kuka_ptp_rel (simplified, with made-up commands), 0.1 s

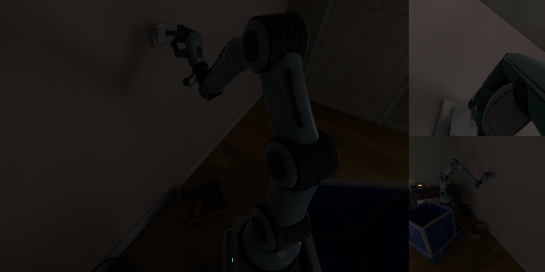R joints 66 6 28 105 -14 -94 33, 630 -595 1114, 83 -55 13, -25 -14 96, 0, tips 25 52 96, 20 57 148, 8 52 88, -12 48 79, -27 46 71. Camera 450 309 1460, 3 -72 -70, -100 -6 1

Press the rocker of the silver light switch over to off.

PTP_REL {A1 1.43, A2 -1.56, A3 0.60, A4 1.88, A5 -1.06, A6 -1.13, A7 0.59}
